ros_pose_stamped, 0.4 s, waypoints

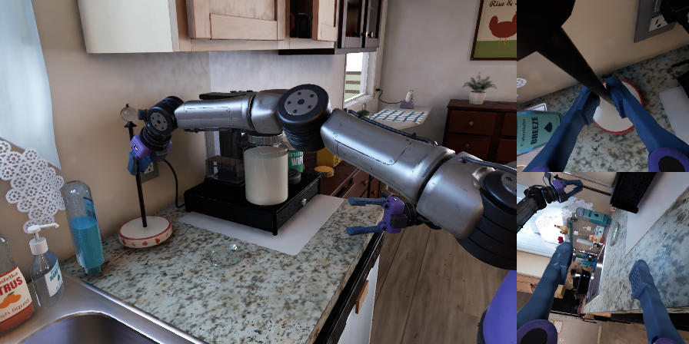R 480 216 79, 20 98 0, 0 0 -100, 70. L 655 749 212, 55 44 -71, 63 -78 0, 11. Camera -247 649 496, 91 -23 -34, -25 -97 -2
right_pose: {position: {x: 0.4802, y: 0.2162, z: 0.0788}, orientation: {x: -0.705, y: 0.071, z: -0.073, w: 0.702}}
right_gripper: {position: 0.0700}
left_pose: {position: {x: 0.6549, y: 0.7492, z: 0.2123}, orientation: {x: -0.872, y: -0.309, z: -0.358, w: 0.126}}
left_gripper: {position: 0.0105}

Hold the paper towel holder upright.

right_pose: {position: {x: 0.4794, y: 0.2155, z: 0.0795}, orientation: {x: -0.707, y: 0.073, z: -0.075, w: 0.700}}
left_pose: {position: {x: 0.6536, y: 0.7483, z: 0.2384}, orientation: {x: -0.872, y: -0.307, z: -0.359, w: 0.125}}
left_gripper: {position: 0.0000}
